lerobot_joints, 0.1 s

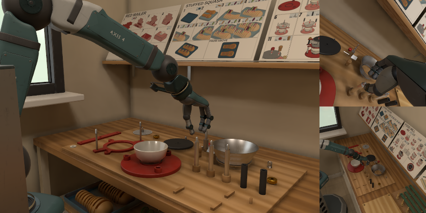R joints 57 8 111 19 0, 369 -447 153, 5 -7 -100, 54 -84 9, 25, tips 16 27 124, 24 67 125, 6 67 125. Torso joints 491. Base. Camera -472 -365 382, 98 4 -18, 4 -100 0
{"j1.pos": 57.0, "j2.pos": 7.6, "j3.pos": 110.8, "j4.pos": 19.5, "j5.pos": 0.1, "grip.pos": 26, "thumb_x.pos": 15.5, "thumb_y.pos": 26.6, "thumb_z.pos": 124.0, "index_x.pos": 24.2, "index_y.pos": 66.8, "index_z.pos": 124.9, "middle_x.pos": 6.3, "middle_y.pos": 67.2, "middle_z.pos": 125.0, "t1.pos": 491.3, "forward.pos": 0.0, "left.pos": 0.0, "turn_left.pos": 0.0}

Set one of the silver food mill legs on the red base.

{"j1.pos": 57.1, "j2.pos": 9.1, "j3.pos": 112.5, "j4.pos": 16.3, "j5.pos": 0.0, "grip.pos": 27, "thumb_x.pos": 15.5, "thumb_y.pos": 26.5, "thumb_z.pos": 124.0, "index_x.pos": 24.2, "index_y.pos": 66.8, "index_z.pos": 124.9, "middle_x.pos": 6.3, "middle_y.pos": 67.2, "middle_z.pos": 124.9, "t1.pos": 491.2, "forward.pos": 0.0, "left.pos": 0.0, "turn_left.pos": 0.0}
